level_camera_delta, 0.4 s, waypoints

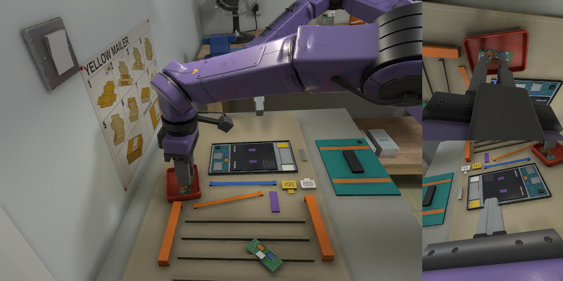R 96 359 679, -7 45 -89, -100 0 8, 0. L -97 396 474, -8 100 4, 17 -2 98, 22. Base. Camera 449, -6 55 83, 99 10 0

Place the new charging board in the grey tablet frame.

R500500500 L539482450498571498500 B500500500
